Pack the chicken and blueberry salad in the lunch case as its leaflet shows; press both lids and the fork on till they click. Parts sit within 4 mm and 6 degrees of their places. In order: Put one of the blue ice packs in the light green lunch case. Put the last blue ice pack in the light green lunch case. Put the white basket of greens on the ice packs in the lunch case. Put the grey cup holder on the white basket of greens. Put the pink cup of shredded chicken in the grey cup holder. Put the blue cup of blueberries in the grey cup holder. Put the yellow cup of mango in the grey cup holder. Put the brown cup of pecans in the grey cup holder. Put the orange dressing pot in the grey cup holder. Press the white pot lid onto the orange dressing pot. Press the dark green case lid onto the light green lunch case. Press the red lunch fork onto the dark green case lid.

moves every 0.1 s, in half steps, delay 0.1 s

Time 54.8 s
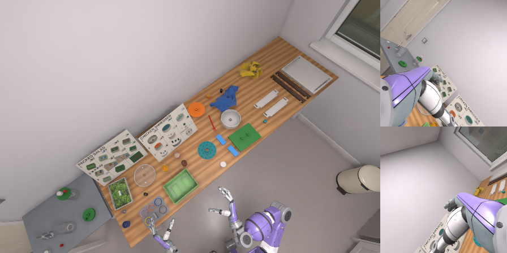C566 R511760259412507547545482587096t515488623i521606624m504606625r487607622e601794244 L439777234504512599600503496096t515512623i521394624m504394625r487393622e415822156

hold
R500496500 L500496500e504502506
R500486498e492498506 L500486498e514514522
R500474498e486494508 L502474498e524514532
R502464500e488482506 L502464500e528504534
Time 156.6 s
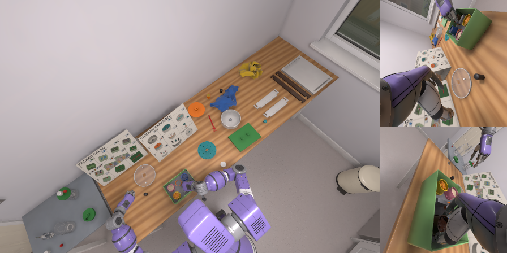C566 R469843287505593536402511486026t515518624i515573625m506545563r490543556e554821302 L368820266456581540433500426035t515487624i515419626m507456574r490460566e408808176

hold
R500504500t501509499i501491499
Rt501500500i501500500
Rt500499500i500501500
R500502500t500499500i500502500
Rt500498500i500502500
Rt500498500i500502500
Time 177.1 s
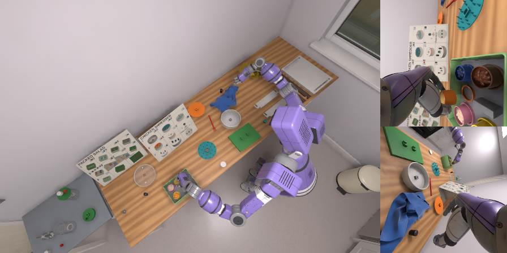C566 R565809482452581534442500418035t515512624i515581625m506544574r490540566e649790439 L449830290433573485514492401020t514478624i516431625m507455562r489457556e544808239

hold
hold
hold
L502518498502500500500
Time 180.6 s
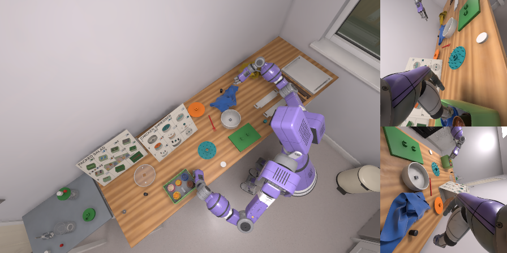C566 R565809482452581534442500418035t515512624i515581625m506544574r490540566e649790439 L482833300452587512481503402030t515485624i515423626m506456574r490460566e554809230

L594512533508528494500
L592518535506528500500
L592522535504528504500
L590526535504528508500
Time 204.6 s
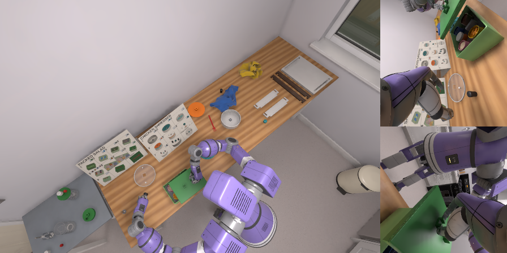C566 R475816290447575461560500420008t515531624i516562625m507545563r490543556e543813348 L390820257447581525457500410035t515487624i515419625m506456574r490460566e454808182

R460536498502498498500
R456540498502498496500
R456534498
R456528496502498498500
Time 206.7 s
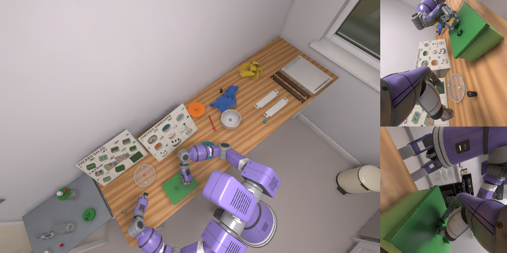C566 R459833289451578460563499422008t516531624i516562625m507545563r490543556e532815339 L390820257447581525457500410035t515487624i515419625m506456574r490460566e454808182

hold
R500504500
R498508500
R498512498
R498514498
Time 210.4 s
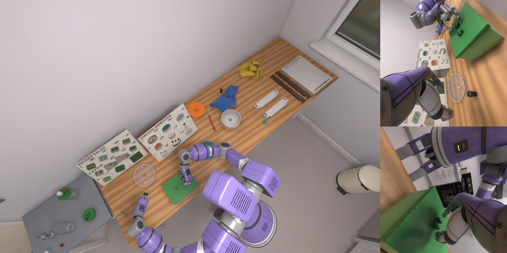C566 R460830290451578461561499421025t515520624i516575625m506544574r490540566e532815340 L390820257447581525457500410035t515487624i515419625m506456574r490460566e454808182

R535492572498534498500
R539508580498536496500e586504541
R539518582498536496500
R537520580500536496500
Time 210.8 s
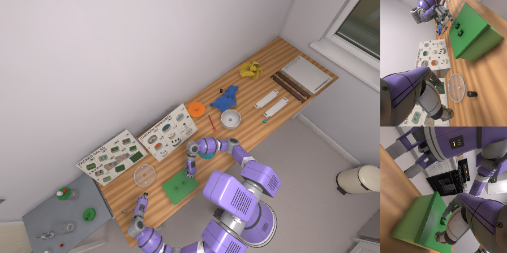C566 R467829306444579474539497408025t515519624i516575625m506544574r490540566e546815348 L390820257447581525457500410035t515487624i515419625m506456574r490460566e454808182

R535522574500534496500
R531520568500532496500
R529520562498528498500
R527520560498528498500
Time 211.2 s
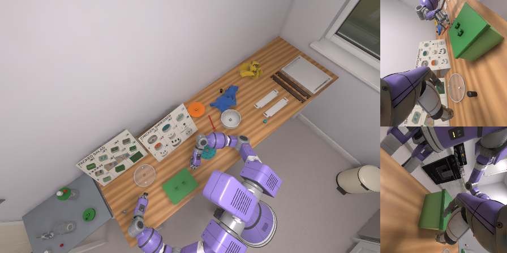C566 R474834322441580488515496401025t515519624i516575625m506544574r490540566e563815352 L390820257447581525457500410035t515487624i515419625m506456574r490460566e454807182

R527522562500528498500
R527520562500528498500
R529520562500528496500
R529520560500528496500
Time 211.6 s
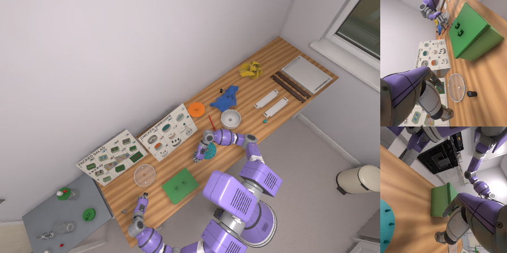C566 R480838336441581500494495400025t515519624i516575625m506544574r490540566e575814353 L390820257447581525457500410035t515487624i515419625m506456574r490460566e454807182

R529522562500530498500
R527520560500528498500
R527520562500528496500
R527520562500528496500
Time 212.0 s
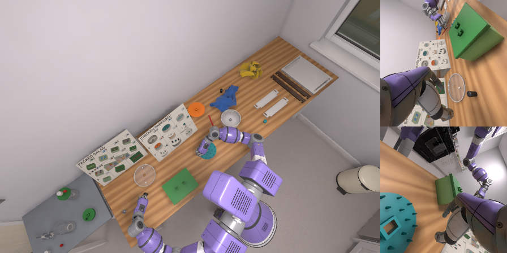C566 R486842350444582512473495404025t515519624i516575625m506544574r490540566e586812354 L390820257447581525457500410035t515487624i515419625m506456574r490460566e454807182

R527518562500528498500e538482502
R527518562500528498500
R527520562500530498500
R527518562500530498500
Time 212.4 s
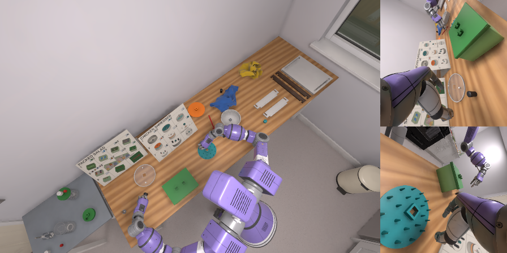C566 R492847363450583522454496412025t515519624i516575625m506544574r490540566e594809354 L390820257447581525457500410035t515487624i515419625m506456574r490460566e454808182

R527518562500528498500
R527518564500528496500
R527518564500528496500
R525514564500528498500
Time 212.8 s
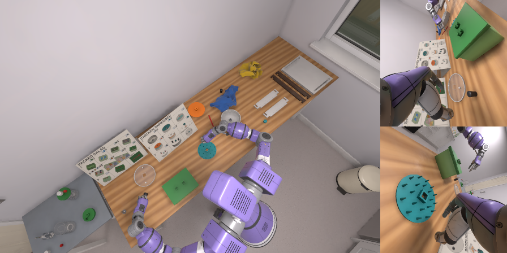C566 R498850378457585532436496424025t515519624i516575625m506544574r490540566e599807353 L390820257447581525457500410035t515487624i515419625m506456574r490460566e454808182

R527514562500528498500
R527514562500530496500
R527514564500530496500
R527512564500528498500
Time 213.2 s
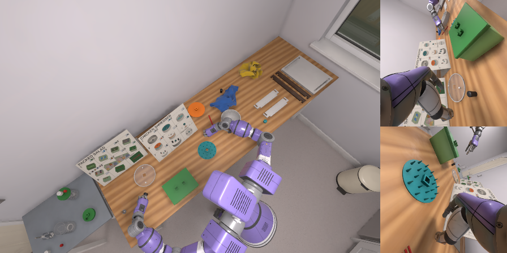C566 R505854391467586540421498439025t515519624i516575625m506544574r490540566e601805353 L390820257447581525457500410035t515487624i515419625m506456574r490460566e454808182

R527510566500528498500
R527508566500528498500
R523506562500528498500
R522506554500526496500
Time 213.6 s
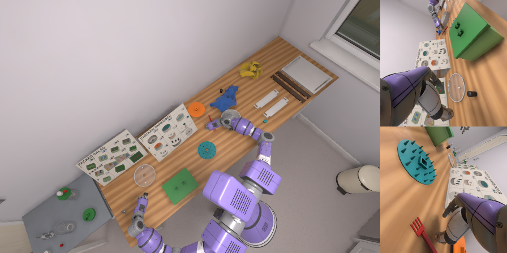C566 R511856406477586545410498457025t515519624i516575625m506544574r490540566e601805353 L390820257447581525457500410035t515487624i515419625m506456574r490460566e454808182

R518502544500520498500
R514500534500514498500e496492506
R508500518
hold
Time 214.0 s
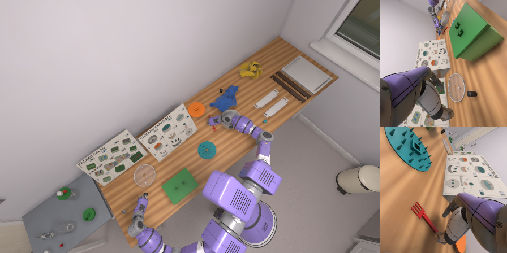C566 R514856415484587547405500469025t515519624i516575625m506544574r490540566e599804354 L390820257447581525457500410035t515487624i515419625m506456574r490460566e454808182

hold
hold
R500500500500502500500t500498500i500501500
Rt500492501i499509501
R500500500500500500500t499481502i499520501
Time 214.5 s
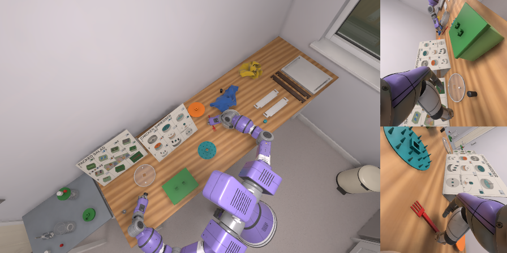C566 R515856415485587547405500470026t515518624i516576625m506544574r490540566e599804355 L390820257447581525457500410035t515487624i515419625m506456574r490460566e454808182

Rt500474500i500524499
Rt500477498i500521497
hold
hold
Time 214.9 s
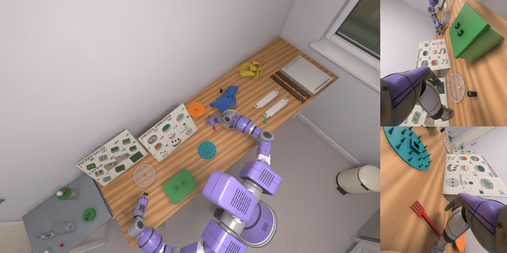C566 R515856415485587547405500470068t515491624i515603624m506544574r490540566e599804355 L390820257447581525457500410035t515487624i515419625m506456574r490460566e454808182

hold
hold
R500508502t500509502i500495502
R500514502t500515501i500489502
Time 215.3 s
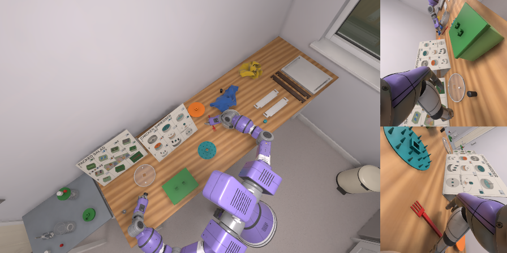C566 R515856415485587547405500469072t515488623i515606624m506544574r490540566e599804355 L390820257447581525457500410035t515487624i515419625m506456574r490460566e454808182

R500520504t500515499i500489502
R498524506t500511494i500489498
R498528506t500509488i500490492
R498526506500498500500t501511484i500489487
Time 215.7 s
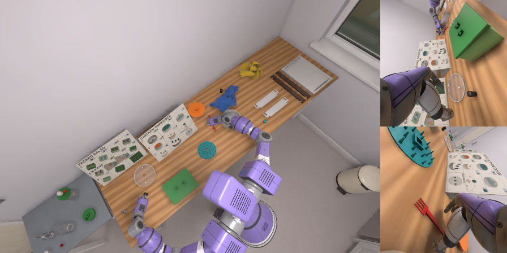C566 R514861416485587547405500469046t515507621i515590625m506544574r490540566e597806354 L390820257447581525457500410035t515487624i515419625m506456574r490460566e454808182

R500524504t501510488i501489485
R500522504t501513493i501489489
R500516502t501510498i502490495
R500510504t500505499i501491499
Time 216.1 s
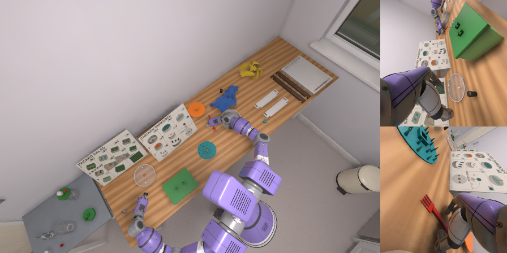C566 R514866417484587547405500469024t516521607i516575608m506544574r490540566e595809353 L390820257447581525457500410035t515487624i515419625m506456574r490460566e454808182

R498506502i501495500
Rt500499500i500496500
Ri500498500
Rt501503500
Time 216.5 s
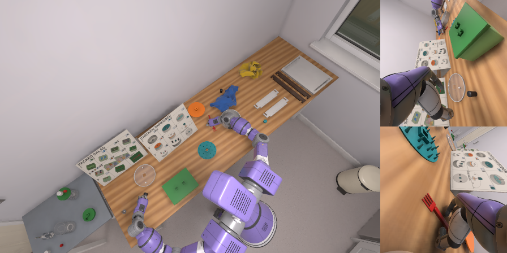C566 R514867417484587547405500469017t517524606i517568608m506544574r490540566e594810353 L390820257447581525457500410035t515487624i515419625m506456574r490460566e454808182

Rt500501499i500498499
Rt500504499i501495499m500500498r500500499
Rt500506498i501492497m500500497r500500497
Rt500507498i501492497m500500497
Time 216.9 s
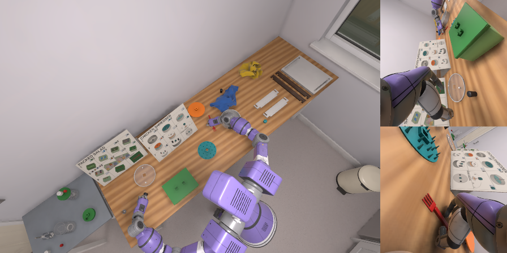C566 R514867417484587547405500469013t517526606i518565607m506544573r490540565e594810353 L390820257447581525457500410035t515487624i515419625m506456574r490460566e454808182

Rt501506498i501494498m500500497r500500497
Rt501505499i501496499m500500497r500500497
Rt500499502i499499503m500500504r500500504
Rt500501502i500499503
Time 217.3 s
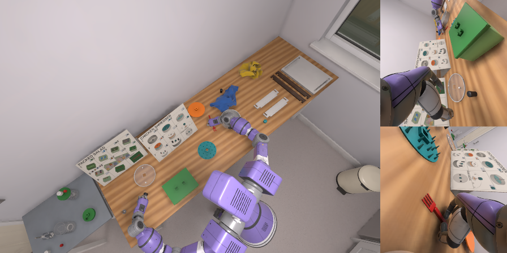C566 R514867417484587547405500469002t518534604i519558605m506543569r490540561e594810353 L390820257447581525457500410035t515487624i515419625m506456574r490460566e454808182

Rt500496502i500498502r500500504
Ri500496501
Ri500496500
Ri501495500
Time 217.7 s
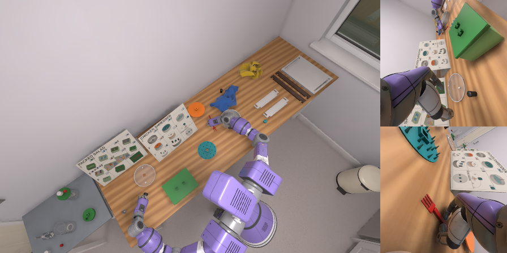C566 R514867417484587547405500469004t518531606i519556608m506543574r490540566e594810353 L390820257447581525457500410035t515487624i515419625m506456574r490460566e454808182

Rt500502500i500499500
Rt500505498i500497498m500500498r500500498
Rt501507497i501496497m500500497r500500497
Rt500503499i500497499m500500497r500500497
